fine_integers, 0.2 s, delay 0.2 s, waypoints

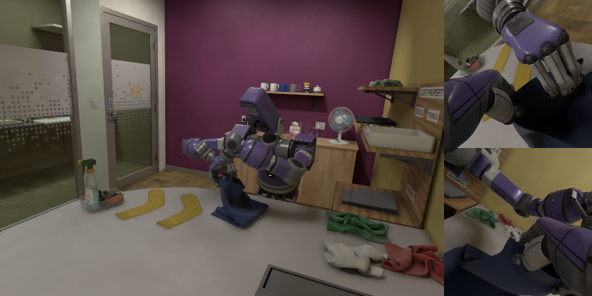R 397 -91 168, 5 48 -88, 9 87 48, 0, tips 16 47 121, 21 60 126, 3 56 124, -12 53 122. L 497 -101 169, 2 18 -98, 10 98 18, 0, tips 17 -47 121, 21 -61 127, 4 -55 124, -13 -51 122. Base. Camera 1563 445 617, -87 -45 -22, -47 88 4
39667,-9080,16786,1529,30127,7709,0,1604,4676,12110,2060,5999,12587,292,5645,12439,-1207,5275,12190,49737,-10063,16854,1661,31129,2879,0,1721,-4732,12085,2078,-6072,12653,419,-5526,12399,-1275,-5072,12182,0,0,0

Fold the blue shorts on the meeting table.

39240,-12913,13148,1547,29920,8487,0,1985,7531,10404,1961,3421,11418,428,4699,12034,-1207,5304,12186,49299,-13914,13241,1669,31117,3054,0,2001,-7433,10436,1948,-3367,11406,417,-4714,11974,-1275,-5067,12183,-77,-14,0
